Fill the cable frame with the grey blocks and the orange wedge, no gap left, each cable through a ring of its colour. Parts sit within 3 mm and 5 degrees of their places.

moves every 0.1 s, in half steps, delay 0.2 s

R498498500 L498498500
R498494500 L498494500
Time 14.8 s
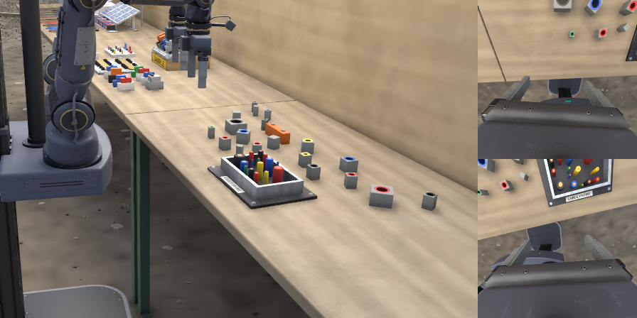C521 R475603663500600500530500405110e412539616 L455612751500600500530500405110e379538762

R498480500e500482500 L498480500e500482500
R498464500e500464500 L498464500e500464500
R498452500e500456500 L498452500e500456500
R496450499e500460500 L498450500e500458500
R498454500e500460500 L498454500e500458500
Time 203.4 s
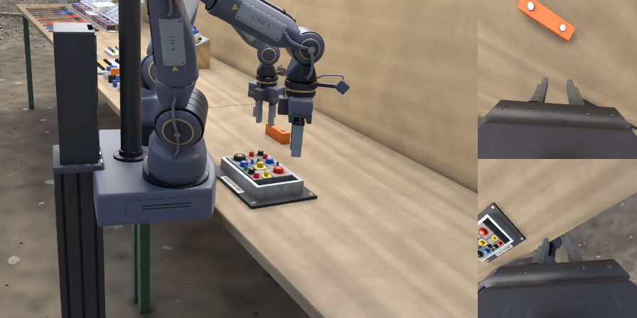C521 R535616568500600500497500400033e466522554 L526650728503600506579502438037e472534719

L495498609504480499500
L495500607504482499500e501526535
L496500605502482498500
L494498605502480498500
L496498607505480497500
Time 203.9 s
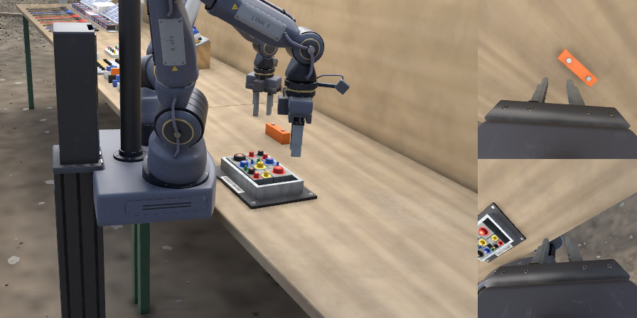C521 R535616568500600500497500400033e466522554 L525650761502600509590502455037e471541729

L495498607505480497500
L495498607502480498500
L494498605502482498500
L494500605504482499500
L497502601505482497500
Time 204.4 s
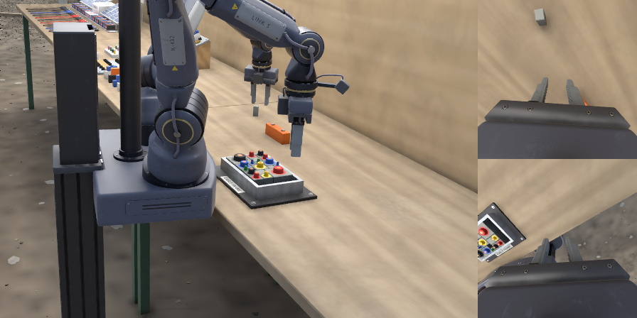C521 R535616568500600500497500400033e466522554 L524649788502599511596501472037e474549737

L496510593503482496500
L495518578502486498500
L497524556
L497526536
L499520516
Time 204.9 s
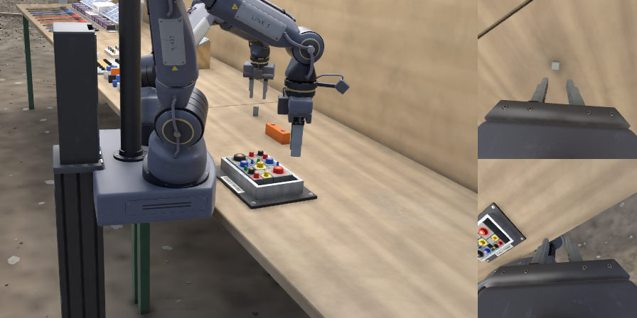C521 R535616568500600500497500400033e466522554 L523653816501599513599500488037e479571748

L499512504
hold
L498500498
hold
hold
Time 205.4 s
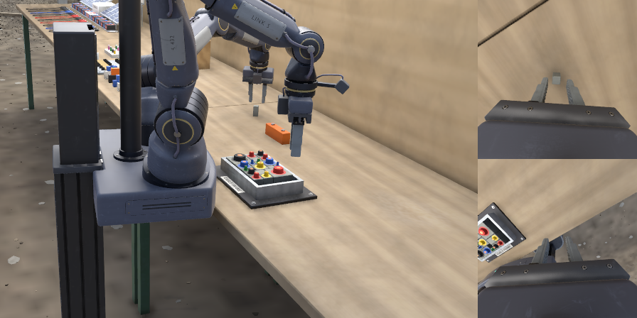C521 R535616568500600500497500400033e466522554 L523657819502599513599500488037e480575750

hold
L498496498
L499496496
L499496496
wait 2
L496518497500498500500
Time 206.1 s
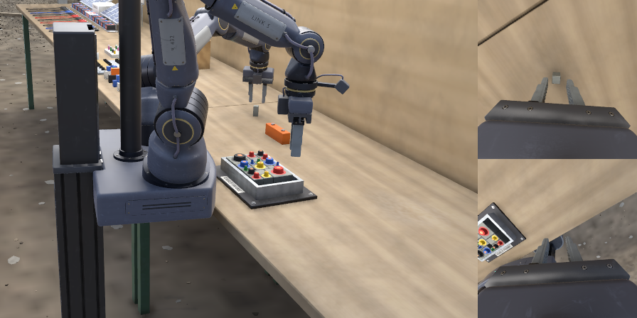C521 R535616568500600500497500400033e466522554 L523657819502599514599500488037e480574749

L494534497500496500476
L494528497
L498508498
hold
hold
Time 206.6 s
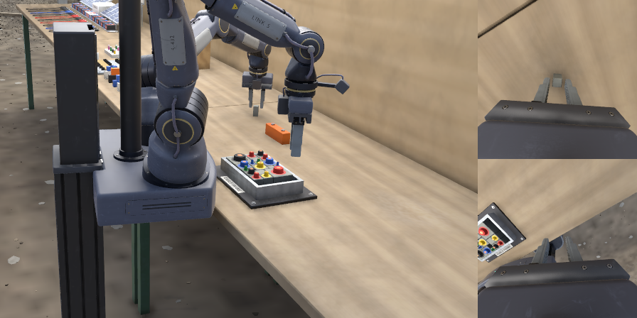C521 R535616568500600500497500400033e466522554 L522663819501599513599500490023e480576750

L498498498502500500491
hold
L498496500500500500491
L498482500
L498462498
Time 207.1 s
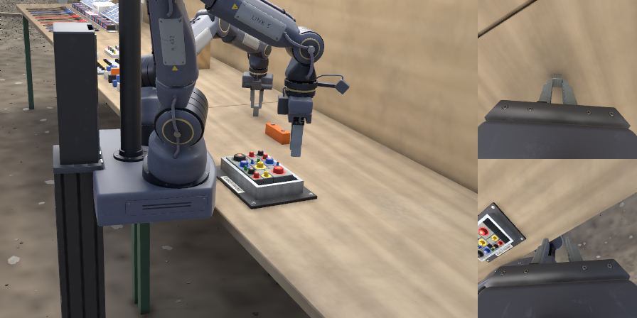C521 R535616568500600500497500400033e466522554 L522663818501599514599500490018e480576750

L499440494500502498500
L499424485500506500500
L498422457500512500500
L496434424500516500500e466406463
L494460403500518500500e461412458
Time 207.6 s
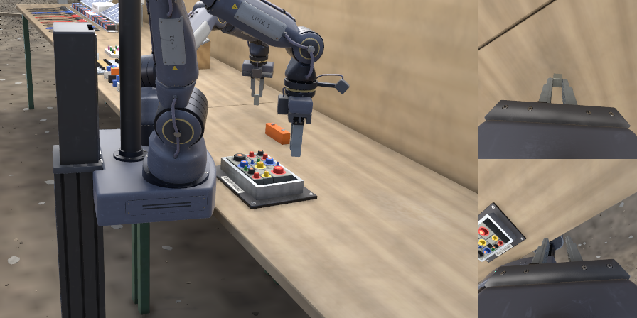C521 R535616568500600500497500400033e466522554 L522647814502599514599500485018e477564746

L495480391500520500500
L493494387498520502500
L493498387498520502500
L493500389498520500500
L493500389498518500500
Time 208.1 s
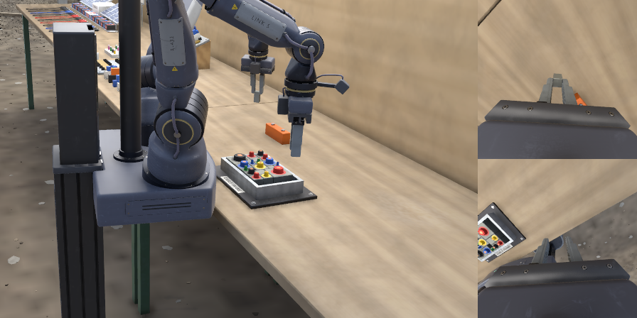C521 R535616568500600500497500400033e466522554 L522642789504599514595500469018e470546736

L493500389500518500500
L493498389500518500500
L493498389498520502500
L493498389498520502500
L493500391500518500500
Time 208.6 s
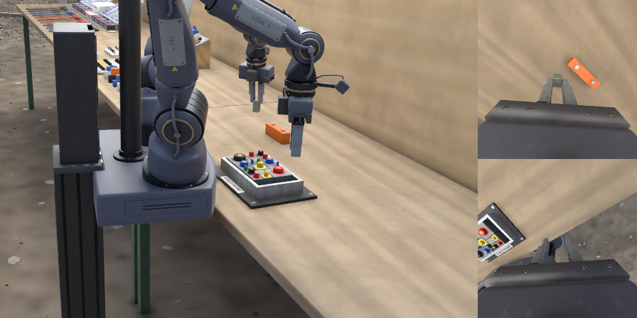C521 R535616568500600500497500400033e466522554 L520642759507599513588500452018e463534724

L493498387500518500500
L493498389498520500500
L493498387498520500500
L493500391500518500500
L495500389500518500500
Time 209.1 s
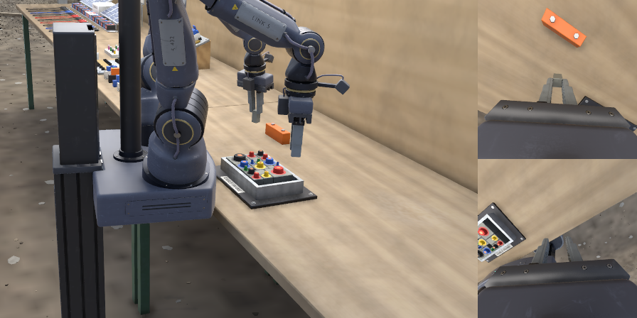C521 R535616568500600500497500400033e466522554 L519642728509599511578500437018e459528716

L495498391498520500500
L493498389498520502500e515496487
L493500391500518500500e523498486
L493500389500518500500
L493500391498520500500
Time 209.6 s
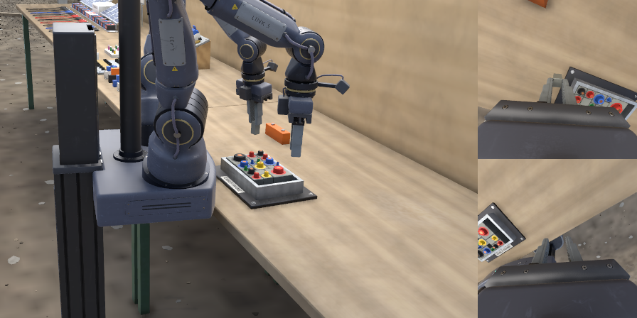C521 R535616568500600500497500400033e466522554 L518642695511599509564500423018e463526709

L493500389498520500500
L493498391498518500500
L493498391500518502500
L495500401500516502500
L494504413498514500500
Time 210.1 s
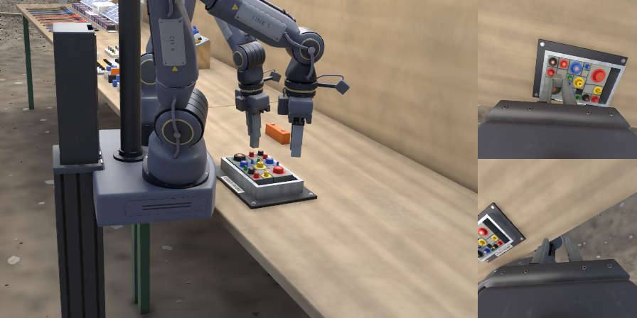C521 R535616568500600500497500400033e466522554 L516642668512599507551500414018e471526702

L495508434
L495510452
L499512475
L500512492
L498508500500502500500
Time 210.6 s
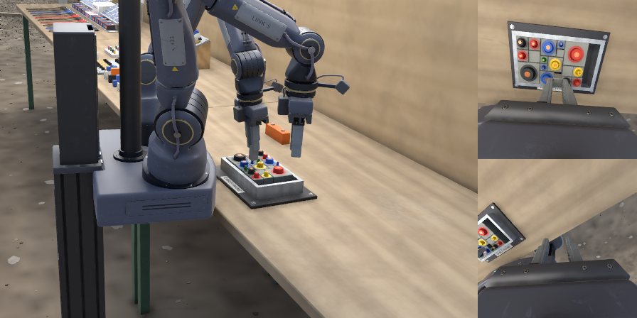C521 R535616568500600500497500400033e466522554 L516644649512599506544500410018e482527690

hold
hold
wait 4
L497500504
hold
L497500504
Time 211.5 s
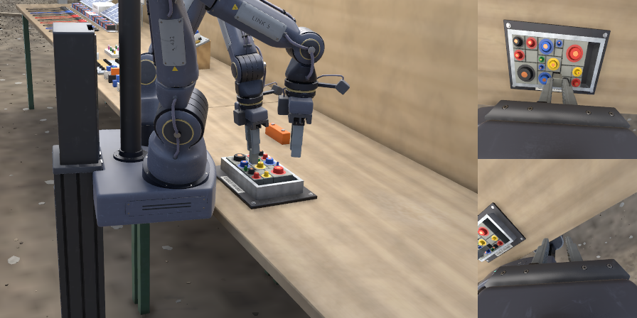C521 R535616568500600500497500400033e466522554 L516646649512599506543500410018e483528689

hold
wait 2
L496500499
L494502499
L494506501
L496508501
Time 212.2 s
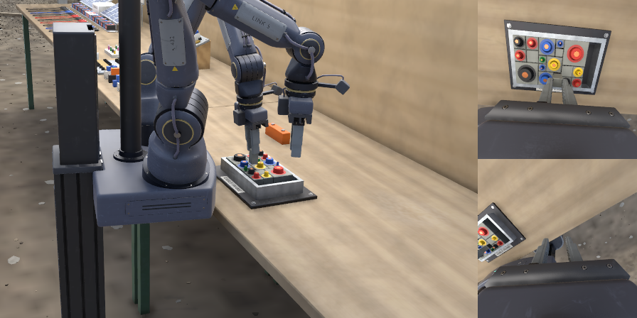C521 R535616568500600500497500400033e466522554 L515646649512599506543500410018e483528689

L498510502
L498510500
L498510500
L500510502
L498508502
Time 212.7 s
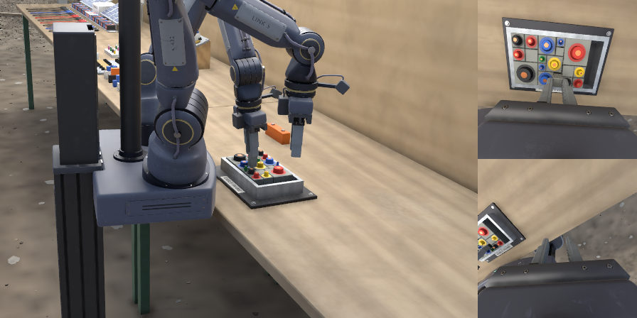C521 R535616568500600500497500400033e466522554 L515648649512599506543500410018e484528688

L498508502
L498510500
L498510500
L498510502
L498508502
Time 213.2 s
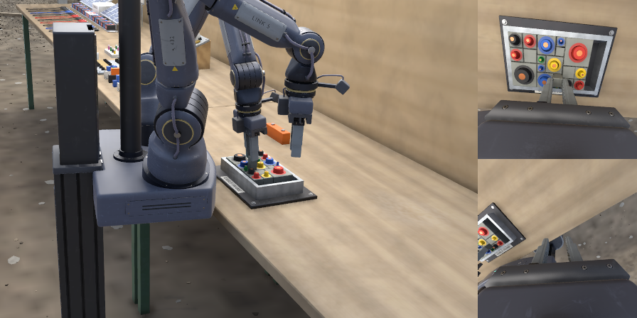C521 R535616568500600500497500400033e466522554 L515652649512599506543500410018e487530685

L498508500
L498510500500500500510
L498508502500498500506
Le506504503
L498500502
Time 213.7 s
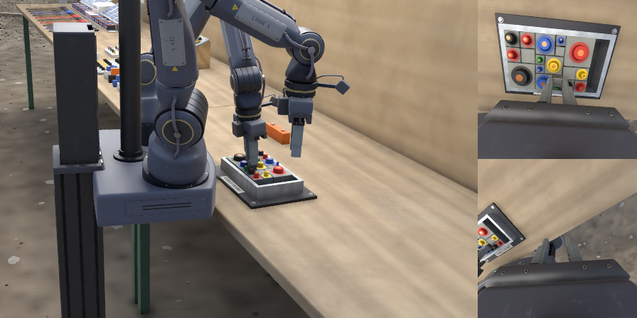C521 R535616568500600500497500400033e466522554 L515654649512599506543500410018e489531684

hold
hold
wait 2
L499488506500504500500
L501480515500510500523
L506478532500518500500
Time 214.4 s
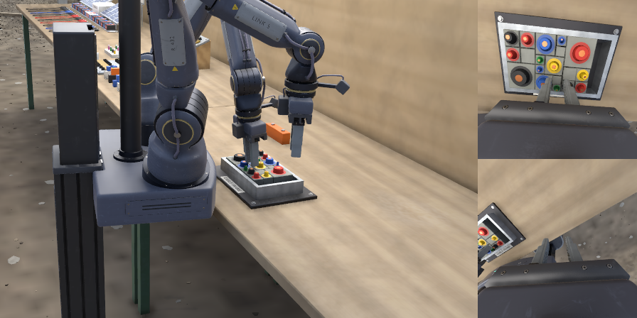C521 R535616568500600500497500400033e466522554 L515655649512599506544500410024e490531684

L510482551500524502500
L515486570502530502500
L519492583502536502500
L520496585501538504500
L520498585501538504500
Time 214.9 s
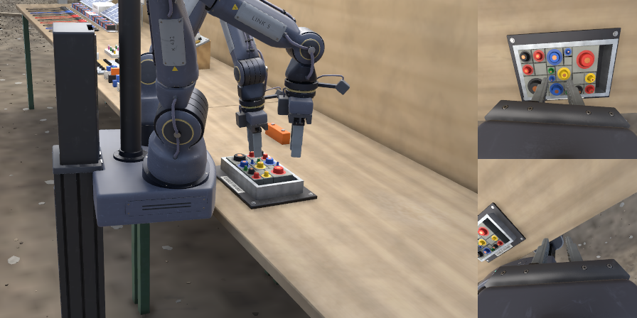C521 R535616568500600500497500400033e466522554 L518650659512599504526501404043e484530697

L518498585502538502500
L520498587502538502500
L518500585504538503500
L519500583504538503500
L520498585502538502500
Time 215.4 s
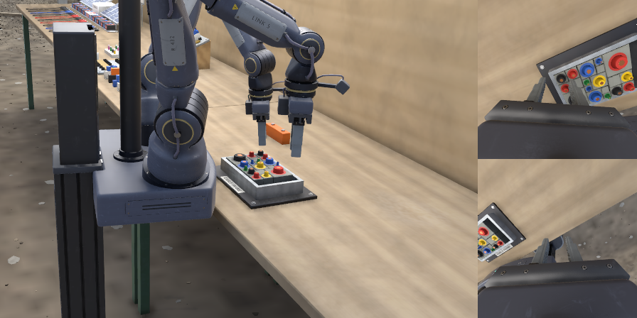C521 R535616568500600500497500400033e466522554 L524650683509600501491502400047e476533714

L518498585502538502500
L519498583502538502500e486524542
L519500583501538504500
L520500585503540505500
L520500587504540503500
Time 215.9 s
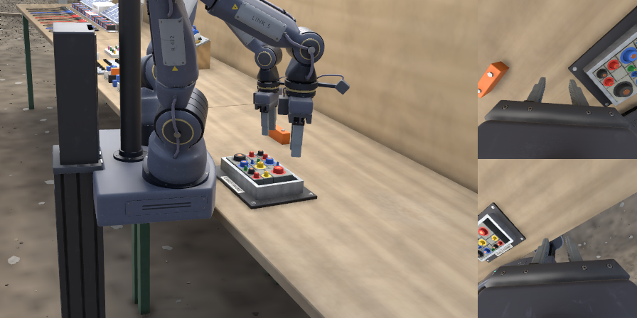C521 R535616568500600500497500400033e466522554 L529649706506600499456502410047e471537725

L519498583502538502500
L517498583502538502500
L520502585502538502500
L519506583502538502500
L516512574504534503500
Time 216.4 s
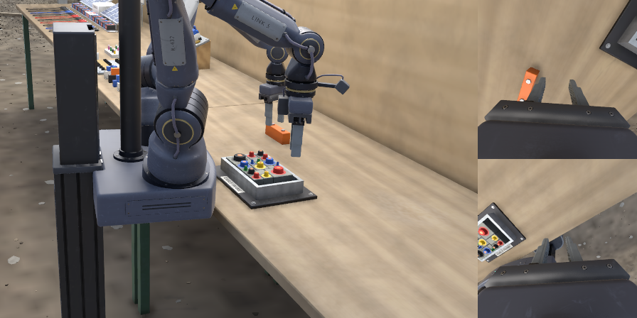C521 R535616568500600500497500400033e466522554 L536650733502600499425501434047e470547736

L514518562504528503500
L510524545502518500500
L506528532500510500500
L503522517
L499514504
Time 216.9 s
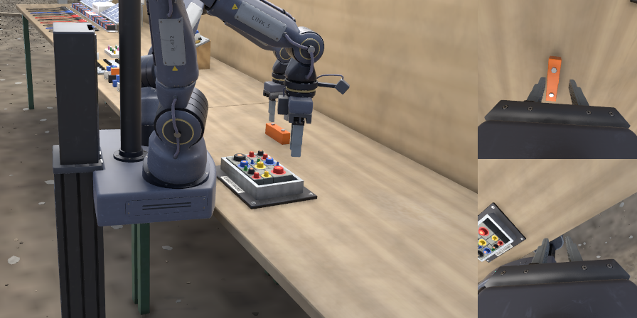C521 R535616568500600500497500400033e466522554 L540655750500600499411500455047e473556742

hold
L498500498
hold
hold
hold
hold
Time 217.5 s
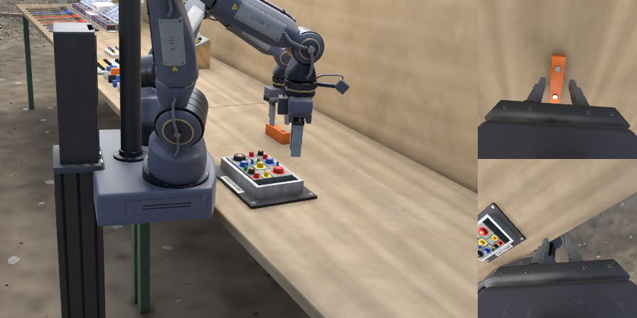C521 R535616568500600500497500400033e466522554 L540658751500600500410500456047e474557743

L498498498
L499498496
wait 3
L500518498502502500500
L502534498502502498476e510522510
L500526498
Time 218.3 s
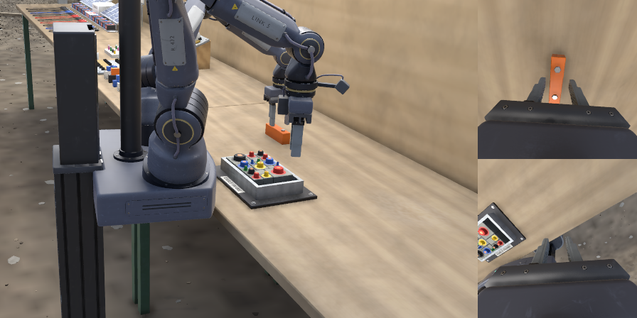C521 R535616568500600500497500400033e466522554 L540659751500600500410500456047e475558743

L498508500
hold
hold
L498498498500500500490
L498498498500500500490
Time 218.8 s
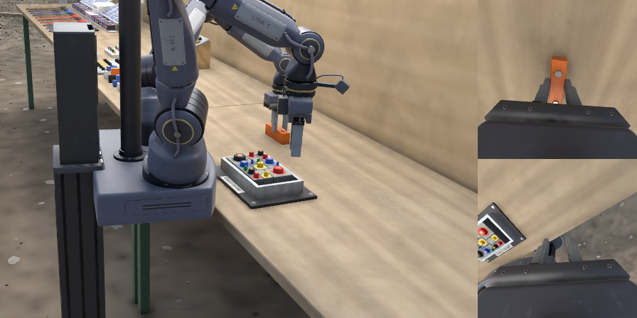C521 R535616568500600500497500400033e466522554 L541663751500600501410501457029e476560744

L498496500500500500490
L498482500
L500464498
L499442496500494500500
L498426489500488500500
L497424465500478500500
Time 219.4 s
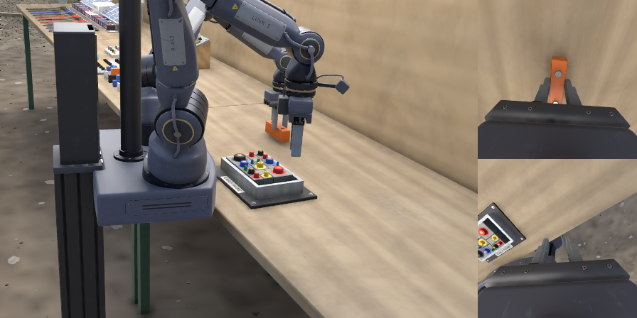C521 R535616568500600500497500400033e466522554 L540660750500600500410500456029e475558744

L496434438500468500500
L495456420500464500500
L494476407500462500500
L492490403500462500500
L492496403500464500500
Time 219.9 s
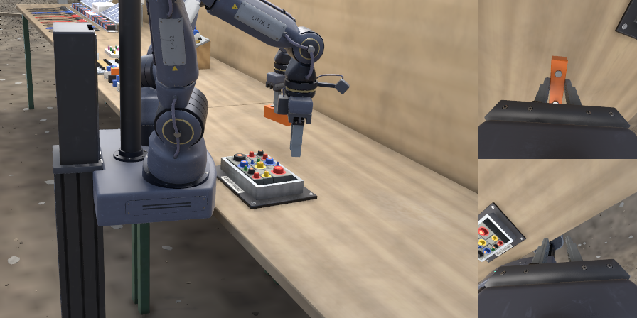C521 R535616568500600500497500400033e466522554 L540643736500600500425500434029e472544733

L492498403500464500500e515486474
L492498403500462500500
L492498403500462500500
L492496403498464500500
L492496403498464500500
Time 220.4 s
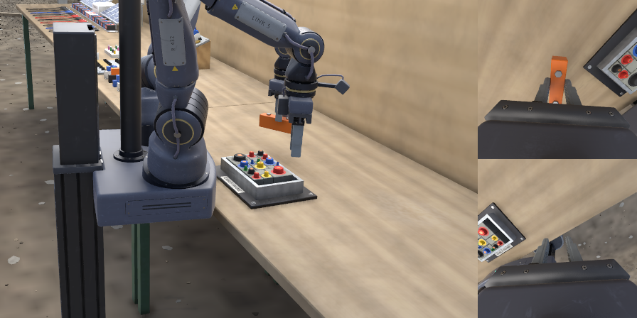C521 R535616568500600500497500400033e466522554 L538642712500600501449501414029e475540727

L492498405500462500500
L491498400500462500500
L492498403500462500500
L492498405498464500500
L492496405498464500500
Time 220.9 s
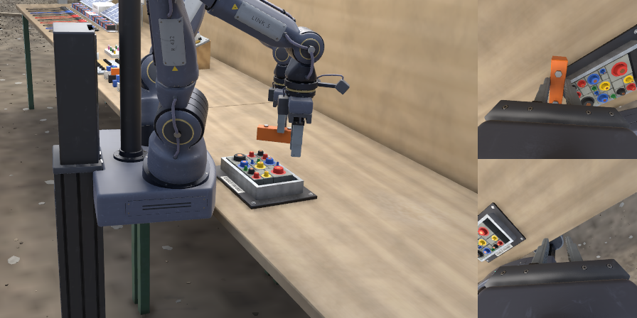C521 R535616568500600500497500400033e466522554 L537642683500600501485501401029e484536713

L492496405500464500500
L492498403500462500500
L492498403498462500500e533504445
L492496405498464500500
L492498415500466500500
